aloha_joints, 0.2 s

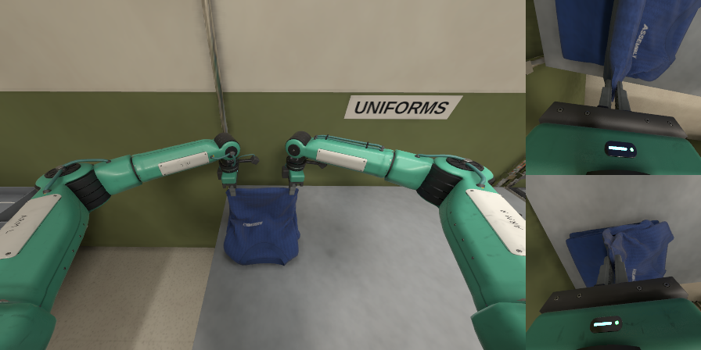R joints 86 29 -91 88 87 -87 -32, 637 -114 1006, -1 1 -100, -100 -3 1, 7. L joints 83 29 -87 90 -96 89 -28, 632 117 1004, 0 0 -100, -100 -3 0, 7. Torso joints 705. Base. Head 0 40. Camera 142 0 1506, 76 0 -65, 0 -100 0
[1.448, 0.511, -1.522, 1.567, -1.683, 1.561, -0.490, 0.07, 1.497, 0.501, -1.586, 1.539, 1.517, -1.514, -0.561, 0.07, 0.705, 0.000, 0.000, 0.000, 0.001, 0.697]

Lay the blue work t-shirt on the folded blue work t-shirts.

[1.432, 0.491, -1.530, 1.511, -1.699, 1.539, -0.526, 0.04, 1.479, 0.480, -1.590, 1.482, 1.502, -1.496, -0.595, 0.04, 0.705, 0.000, 0.000, 0.000, 0.000, 0.697]
